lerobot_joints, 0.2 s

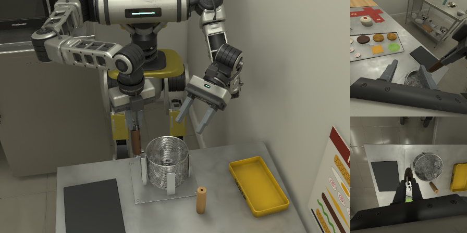R joints 96 12 -82 67 -88 101 -143, 520 -41 1094, 0 0 -100, -32 95 0, 15. L joints 43 8 -7 105 42 -95 165, 561 105 1118, 59 -56 -58, -69 -73 0, 57. Torso joints 457. Camera 1418 -7 1891, -75 6 -65, 9 100 0
{"right_j1.pos": 96.5, "right_j2.pos": 11.8, "right_j3.pos": -81.9, "right_j4.pos": 66.6, "right_j5.pos": -87.9, "right_j6.pos": 100.8, "right_j7.pos": -143.3, "right_grip.pos": 13, "left_j1.pos": 43.4, "left_j2.pos": 8.2, "left_j3.pos": -6.8, "left_j4.pos": 104.9, "left_j5.pos": 41.6, "left_j6.pos": -94.8, "left_j7.pos": 164.9, "left_grip.pos": 52, "t1.pos": 456.6}

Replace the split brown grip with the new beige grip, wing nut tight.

{"right_j1.pos": 96.3, "right_j2.pos": 11.8, "right_j3.pos": -81.7, "right_j4.pos": 66.6, "right_j5.pos": -88.0, "right_j6.pos": 101.0, "right_j7.pos": -166.0, "right_grip.pos": 0, "left_j1.pos": 43.4, "left_j2.pos": 8.2, "left_j3.pos": -6.9, "left_j4.pos": 104.9, "left_j5.pos": 41.6, "left_j6.pos": -94.8, "left_j7.pos": 164.9, "left_grip.pos": 52, "t1.pos": 456.7}
